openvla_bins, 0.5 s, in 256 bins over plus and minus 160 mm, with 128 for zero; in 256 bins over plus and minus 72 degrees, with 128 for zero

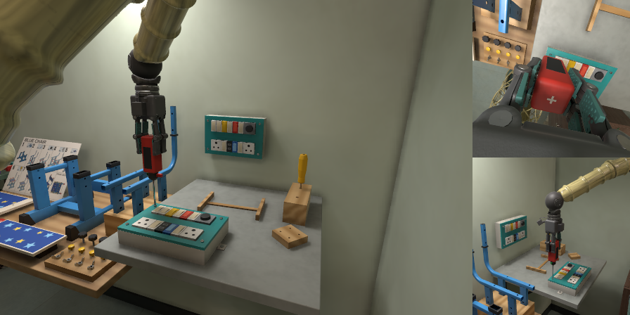R -247 -30 730, -1 97 24, 94 9 -32, 42. Base. Camera 394, 3 -97 -25

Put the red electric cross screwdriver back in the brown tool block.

151 102 124 128 127 128 76 128 128 128
